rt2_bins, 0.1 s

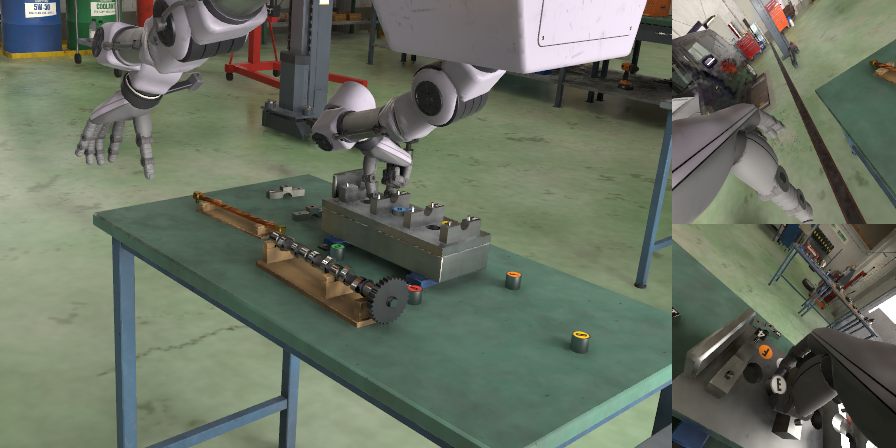R 517 -519 101, -9 1 -100, -14 -99 0, 13, tips 15 25 124, 22 61 126, 5 45 63, -12 43 56, -28 40 51. L 705 -47 209, 0 0 -100, -100 0 0, 96, tips 15 12 123, 26 -105 124, 5 -106 125, -16 -106 122, -40 -102 103. Base. Camera -437 791 609, 60 -73 -33, -76 -65 6

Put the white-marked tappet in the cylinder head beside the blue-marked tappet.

0 128 128 128 128 128 128 219 128 126 128 128 130 128 128 128 128 128 128 128 128 128 128 128 128 128 128 128 128 0 128 128 128 128 128 128 128 128 128 128 128 128 128 128 128 128 128 128
